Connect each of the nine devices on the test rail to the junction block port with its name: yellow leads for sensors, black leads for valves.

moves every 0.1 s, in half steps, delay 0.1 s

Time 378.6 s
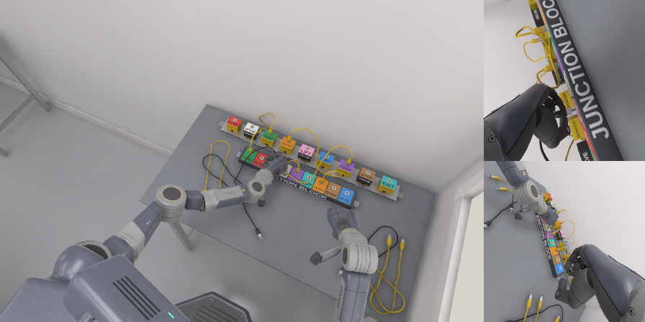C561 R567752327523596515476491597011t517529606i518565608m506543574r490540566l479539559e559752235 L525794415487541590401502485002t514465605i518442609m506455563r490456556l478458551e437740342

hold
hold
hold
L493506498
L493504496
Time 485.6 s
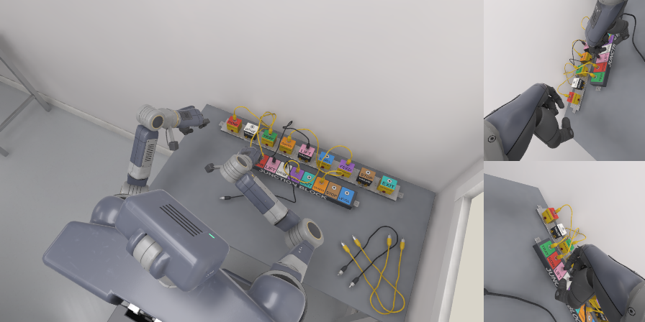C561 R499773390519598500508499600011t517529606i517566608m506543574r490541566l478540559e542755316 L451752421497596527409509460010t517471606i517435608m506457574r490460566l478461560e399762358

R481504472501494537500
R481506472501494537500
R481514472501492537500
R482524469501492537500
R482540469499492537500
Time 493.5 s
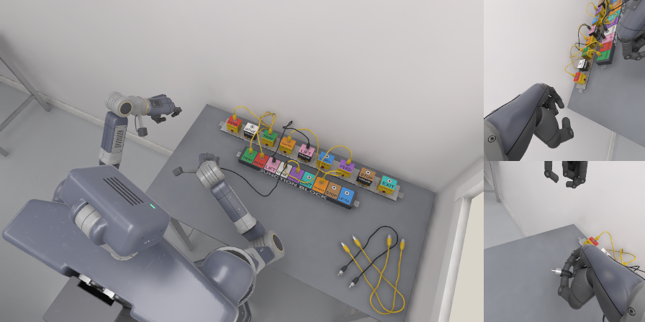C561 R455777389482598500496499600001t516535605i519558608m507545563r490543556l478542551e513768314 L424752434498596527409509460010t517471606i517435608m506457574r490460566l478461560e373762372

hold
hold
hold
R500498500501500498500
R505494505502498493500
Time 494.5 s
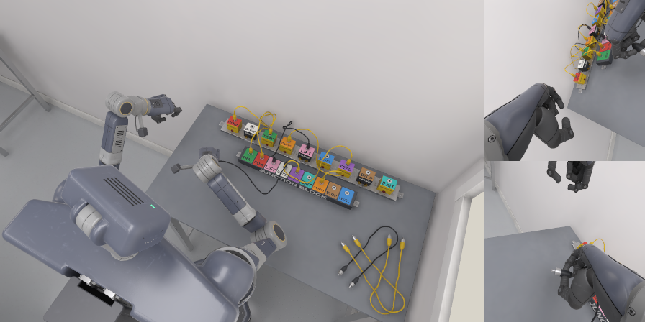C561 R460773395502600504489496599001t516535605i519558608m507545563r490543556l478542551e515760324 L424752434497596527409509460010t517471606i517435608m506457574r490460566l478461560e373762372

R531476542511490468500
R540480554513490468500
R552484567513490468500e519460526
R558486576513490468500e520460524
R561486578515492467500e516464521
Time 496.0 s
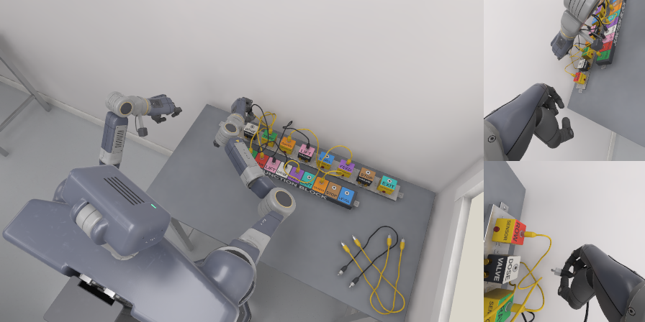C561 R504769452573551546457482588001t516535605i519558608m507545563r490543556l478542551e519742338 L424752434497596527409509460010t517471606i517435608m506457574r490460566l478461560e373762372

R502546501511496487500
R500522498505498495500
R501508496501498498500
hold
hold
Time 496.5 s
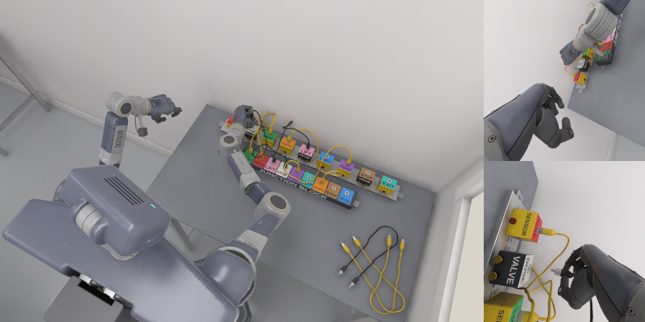C561 R505775453575544550453481586001t516535605i519558608m507545563r490543556l478542551e517745337 L424752434497596527409509460010t517471606i517435608m506457574r490460566l478461560e373762372

R500498498
hold
Rt504521488
hold
hold
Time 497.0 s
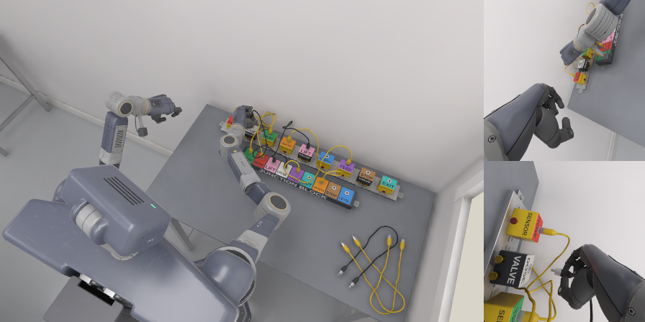C561 R505775453575544550453481586001t516535605i519558608m507545563r490543556l478542551e517745337 L424752434497596527409509460010t517471606i517435608m506457574r490460566l478461560e373762372

hold
Rt503519489i504479486
Rt503518490i504480487
Ri504481487
Rt504517491
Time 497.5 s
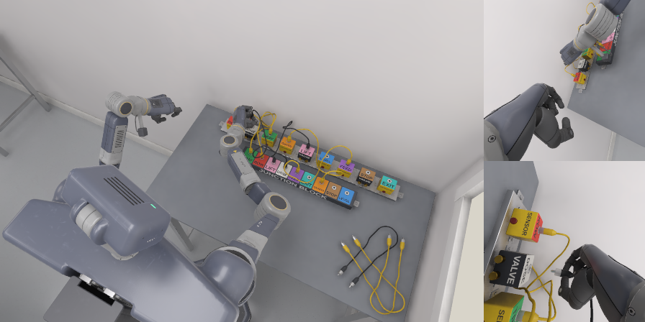C561 R505775453575544550453481586001t515535605i519558608m507545563r490543556l478542551e517745337 L424752434497596527409509460010t517471606i517435608m506457574r490460566l478461560e373762372

Ri504482488
Rt504516491
hold
hold
R503510495
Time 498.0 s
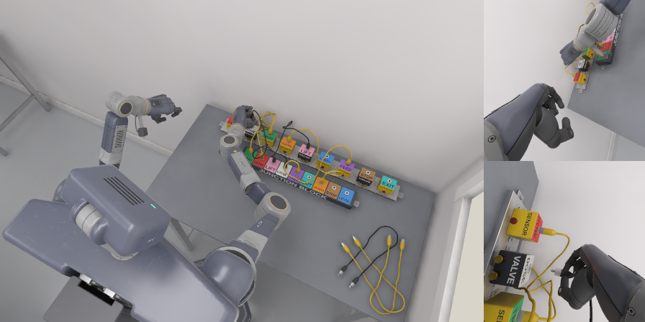C561 R505775453575544550453481586001t515535605i518558608m507545563r490543556l478542551e517745337 L424752434497596527409509460010t517471606i517435608m506457574r490460566l478461560e373762372

R503524495501500498500
R503538497503502495500
R505544497503502495500
R503536497
R503526495t503516492i504482489
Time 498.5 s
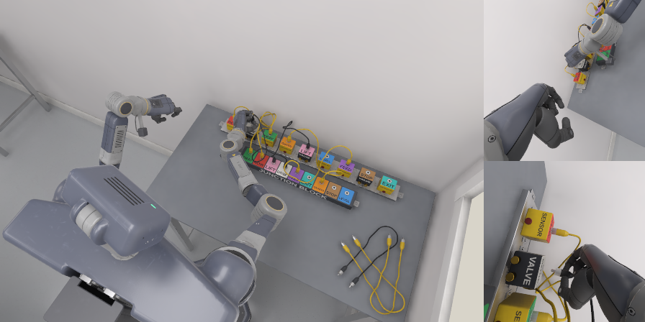C561 R506784453576541550454481586001t515535605i518558608m507545563r490543556l478542551e513748336 L424752434497596527409509460010t517471606i517435608m506457574r490460566l478461560e373762372

R501516496
R501510496
hold
hold
R501506498
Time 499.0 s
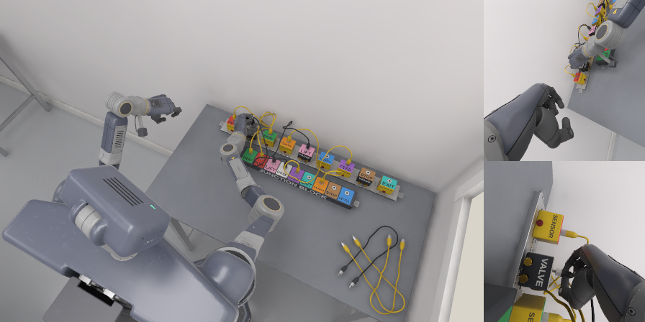C561 R506787453576540550453481586001t514535605i518558609m507545563r490543556l478542551e512748336 L424751434497596527409509460010t517471606i517435608m506457574r490460566l478461560e373762372

hold
R503506495
hold
hold
hold
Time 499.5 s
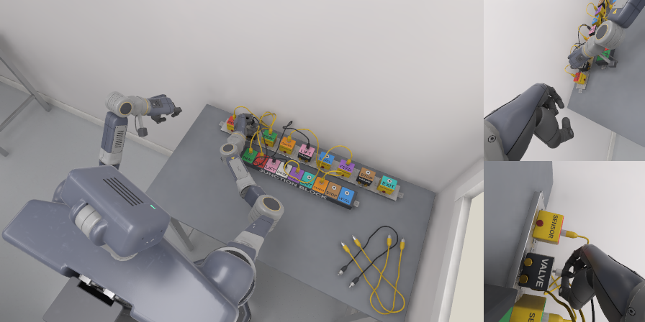C561 R506787453576541550453481586001t514535605i518558609m507545563r490543556l478542551e512748336 L424752434497596527409509460010t517471606i517435608m506457574r490460566l478461560e373762372

R503510495
R502516493t505522487i505477482
R502522493t506524486i506475481
R502528493t506524485
R504530491t507523486
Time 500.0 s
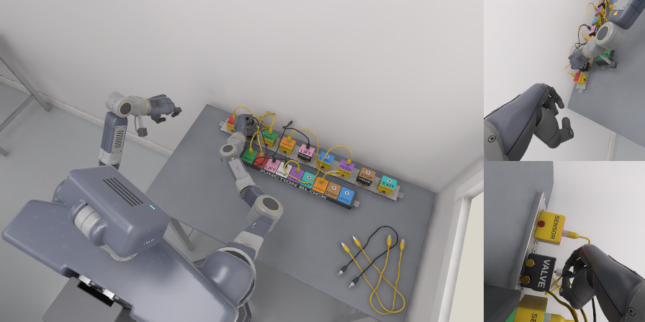C561 R505788453576540551453480586000t512537605i518558609m507545563r490543556l478542551e511749337 L424751434497596527409509460010t517471606i517435608m506457574r490460566l478461560e373762372

R504530491t509523485 L502500500
R504530491
hold
hold
hold
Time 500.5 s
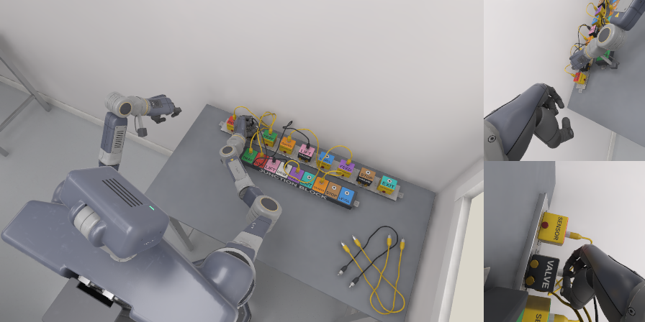C561 R505789453576540551453480586000t512537604i518558609m507545563r490543556l478542551e511749337 L424752434497596527409509460010t517471606i517435608m506457574r490460566l478461560e373762372

hold
R504516493
R502508493
R502500493
R502494493
R500494494
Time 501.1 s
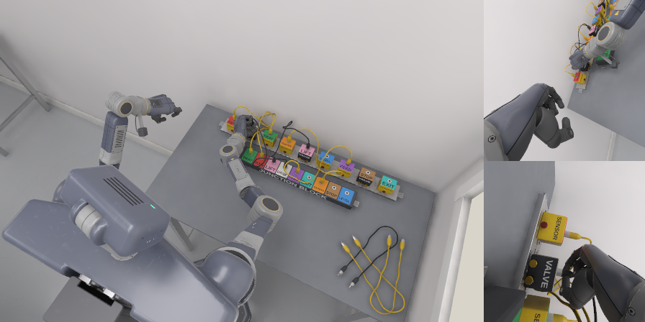C561 R505789453576541550453481586000t514536605i518558609m507545563r490543556l478542551e512749336 L424752434497596527409509460010t517471606i517435608m506457574r490460566l478461560e373762372

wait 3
R501496496
hold
Rt504518489i504480487
Rt501507497i501492497
Rt500499500i500501500
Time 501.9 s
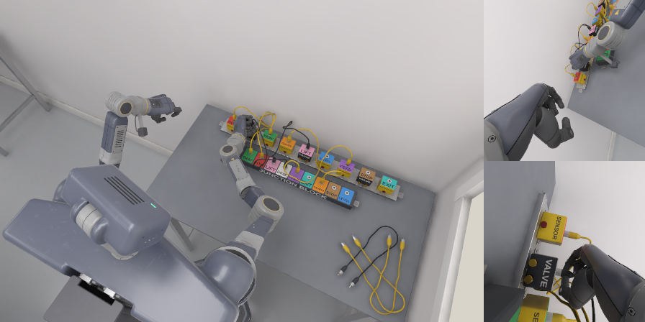C561 R505789452576541550453481586002t514535606i518558610m507545563r490543556l478542551e512749336 L424752434497596527409509460010t517471606i517435608m506457574r490460566l478461560e373762372

Rt500498500i500502500
Rt500497501i500502499
Rt500496501i500503499
Rt501494500i499506498m500499505r500499502l501498502
Rt502497500m500498507r500498506l500499503
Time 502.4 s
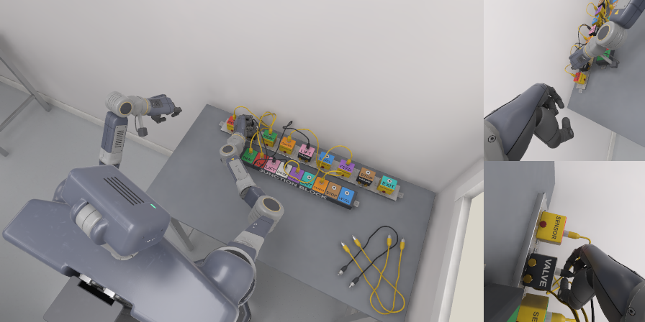C561 R505788452576541550453481586009t514530607i518564608m507544564r490542557l478541552e512749336 L424752434497596527409509460010t517471606i517435608m506457574r490460566l478461560e373762372

Rt503499500i500502500m500499507r500499504l500498505
Ri500499500m500500506r500499503l500499503
Rr500500502
R499496496l501500502
R496490493m500500501r500500502
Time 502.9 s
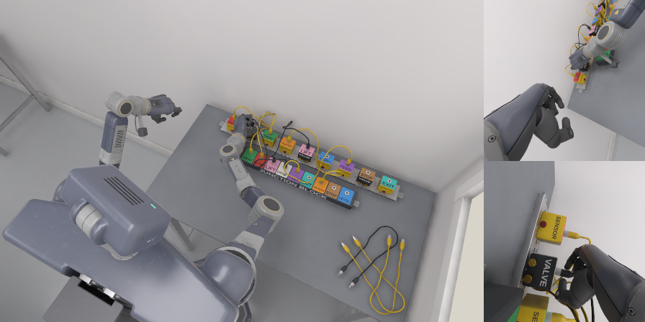C561 R505788452576541550453481586010t517529607i517565608m507543573r490541562l478540556e512749336 L424752434497596527409509460010t517471606i517435608m506457574r490460566l478461560e373762372

R491476488r500500502e511492501
R482464484r500500502l500500502
R472452478r500500502
R462442470
R452432465
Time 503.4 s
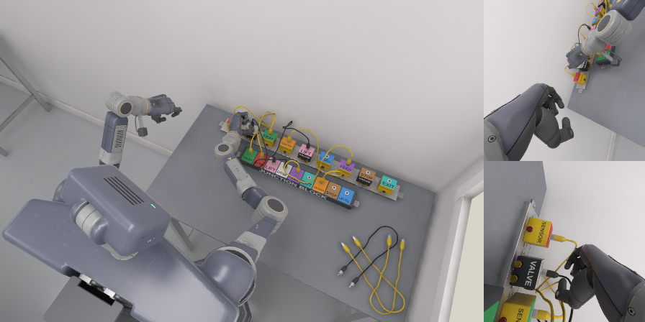C561 R498778448576541550453481586010t517529607i517565608m507543574r490541565l478540559e516748335 L424752434497596527409509460010t517471606i517435608m506457574r490460566l478461560e373762372

R453428460
R470434454497504503500
R495446446494508508500
R530470437491514515500e530504480
R561492429489520521500
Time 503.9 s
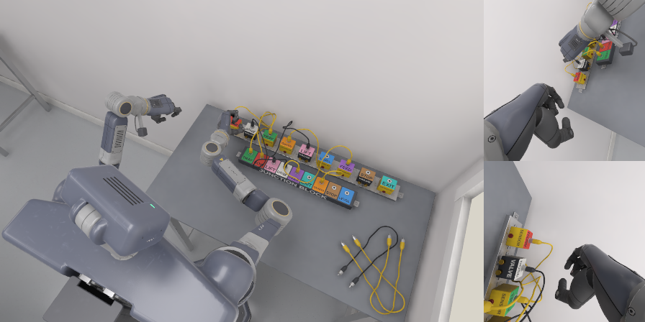C561 R496763432576550542461482590010t517529607i517565608m507543574r490541565l478540559e520749332 L424752434497596527409509460010t517471606i517435608m506457574r490460566l478461560e373762372

R578502423487524524500
R581506422488524526500
R581506422490524525500
R581506422490524527500e531522443
R580506422490524527500e529520441
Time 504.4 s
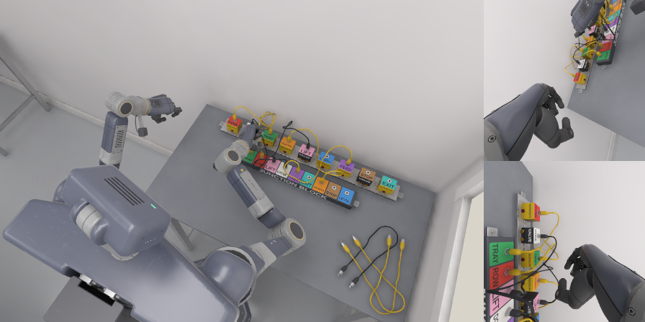C561 R517765410567571521486485598010t517529607i517565608m507543574r490541565l478540559e530756316 L424752434497596527409509460010t517471606i517435608m506457574r490460566l478461560e373762372

R581506422492524527500e519522437
R581506422495524528500e515524435
R581504422497524528500e509524436
R581506420497524528500e505524437
R581506422499524527500e499520438
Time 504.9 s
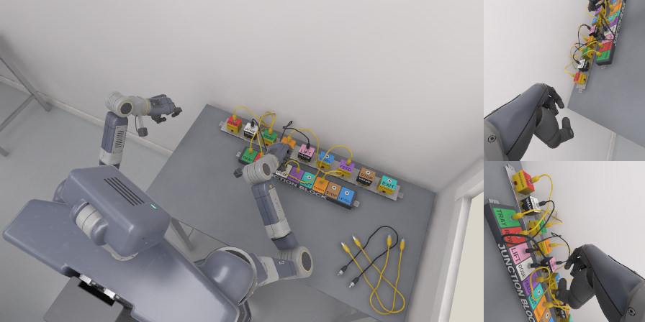C561 R539767388548587505512488599010t517529607i517565608m507543574r490541565l478540559e533763298 L424752434497596527409509460010t517471606i517435608m506457574r490460566l478461560e373762372

R581506422501526529500e495518439
R579506420503526528500
R579506420503524528500
R581506420505524528500
R581506420506524525500
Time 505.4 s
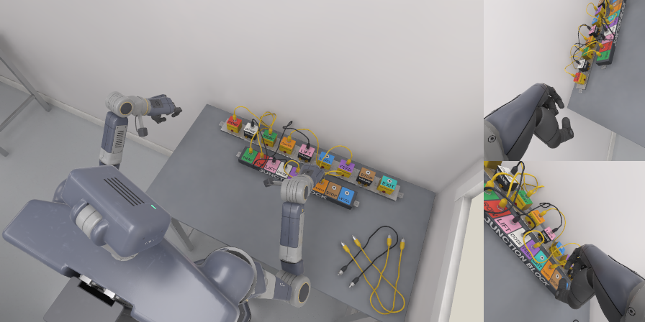C561 R558769368526597500535491593010t517529607i517565608m507543574r490541565l478540559e529768282 L424752434497596527409509460010t517471606i517435608m506457574r490460566l478461560e373762372

R581506420506524525500
R581506418509524527500e497500464
R579506419511526526500e500498465
R581506418512526524500e501498473
R579508419512524524500e504496476
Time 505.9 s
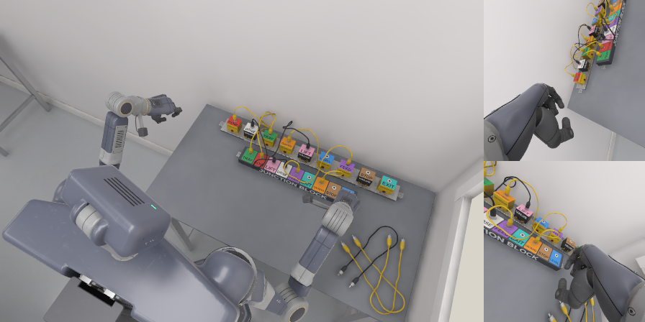C561 R582772343500600508560494580010t517529607i517565608m507543574r490541565l478540559e527769272 L424752434497596527409509460010t517471606i517435608m506457574r490460566l478461560e373762372

R575514421514524523500e503496479
R568520427516526523500e500498482
R555536441516526521500
R540554455517526520500
R530566464519526520500
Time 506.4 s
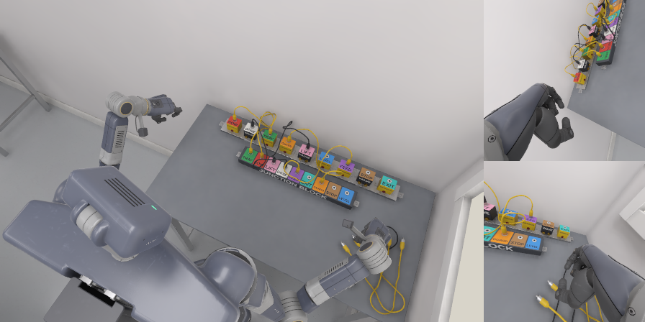C561 R596780329483596524577497564010t517529607i517565608m507543574r490541565l478540559e525770268 L424751434497596527409509460010t517471606i517435608m506457574r490460566l478461560e373762372

R527568467519526518500
R525564469518526516500
R522556472518524514500
R516538480512516507500
R506520490507508502500
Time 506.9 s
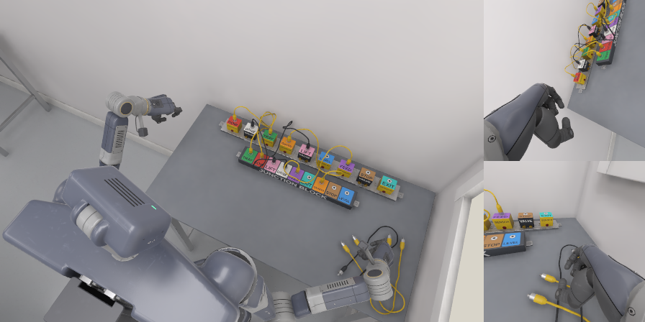C561 R602796322477587544589500546010t517529607i517565608m507543574r490541565l478540559e519774269 L424751434497596527409509460010t517471606i517435608m506457574r490460566l478461560e373762372

R501506496
hold
hold
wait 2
R496498501
hold
